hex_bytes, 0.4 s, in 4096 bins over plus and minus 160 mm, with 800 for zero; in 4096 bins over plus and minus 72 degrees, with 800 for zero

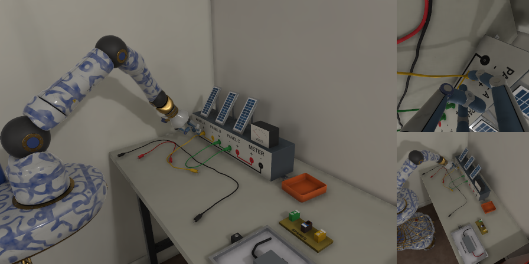R -56 521 1203, 52 79 32, 68 -62 39, 31, tips 0 29 102, 18 10 147, -18 11 147. Base. Camera 579, -3 40 92, 100 7 0

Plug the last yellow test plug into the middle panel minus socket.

59D55C5637E26FA93AC86800800800800800800800800800800800800
